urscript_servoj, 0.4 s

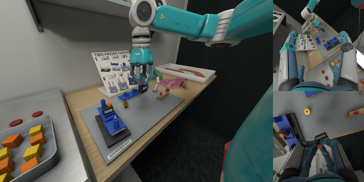R joints 48 65 -43 120 -100 100 32, 384 -305 1040, -2 -3 -100, -89 -46 3, 9, tips 0 -10 122, 14 0 123, 0 13 123, -9 0 122. L joints 51 42 -16 111 -75 77 -114, 419 92 1266, 1 -89 -46, -100 -1 0, 126, tips 0 73 123, 73 0 123, 0 -73 123, -73 0 123. Torso joints 559. Base. Head -42 28. Camera 144 -61 1181, 66 -59 -47, -67 -74 0
servoj([0.8298, 1.1364, -0.7581, 2.0863, -1.7376, 1.7467, 0.5507]) # right
rq_move(236) # right
set_thumb([0.000, -0.010, 0.122]) # right
set_index([0.014, 0.000, 0.123]) # right
set_middle([0.000, 0.013, 0.123]) # right
set_ring([-0.009, 0.000, 0.122]) # right
servoj([0.8968, 0.7416, -0.2720, 1.9390, -1.3114, 1.3385, -1.9831]) # left
rq_move(0) # left
set_thumb([0.000, 0.073, 0.123]) # left
set_index([0.073, 0.000, 0.123]) # left
set_middle([0.000, -0.073, 0.123]) # left
set_ring([-0.073, 0.000, 0.123]) # left
set_torso([0.559])
set_base([0.000, 0.000, 0.0000])
set_head([-0.7333, 0.4870])

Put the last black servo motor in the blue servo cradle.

servoj([1.0818, 0.9086, -0.9965, 2.0027, -1.7307, 1.7260, 0.9273]) # right
rq_move(255) # right
set_thumb([0.001, 0.002, 0.114]) # right
set_index([-0.011, 0.003, 0.107]) # right
set_middle([0.003, -0.013, 0.106]) # right
set_ring([0.010, 0.003, 0.110]) # right
servoj([0.8964, 0.7413, -0.2715, 1.9382, -1.3105, 1.3388, -1.9842]) # left
set_base([0.000, 0.000, -0.0002])
